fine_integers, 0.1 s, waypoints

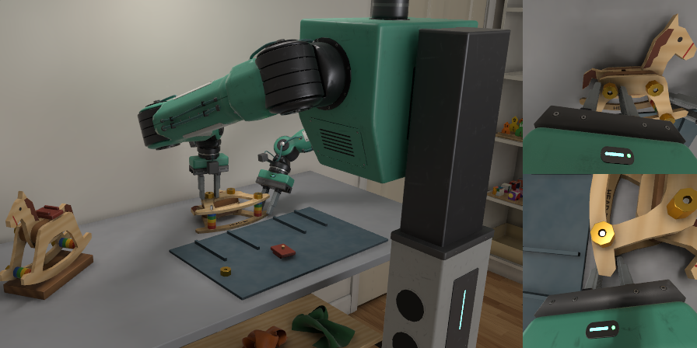R 586 -136 17, -14 53 -83, 97 26 1, 27. L 667 20 79, 0 0 -100, -26 -96 0, 35. Base. Camera -684 951 673, 73 -61 -31, -64 -77 2
58550,-13598,1721,-16084,-20936,-4901,2686,66725,1993,7934,-31120,4197,27,3521,0,0,0

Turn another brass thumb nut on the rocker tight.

58549,-13595,1755,-16242,-20847,-4882,2686,66674,2013,7993,-29571,-10575,42,3521,24,-11,2
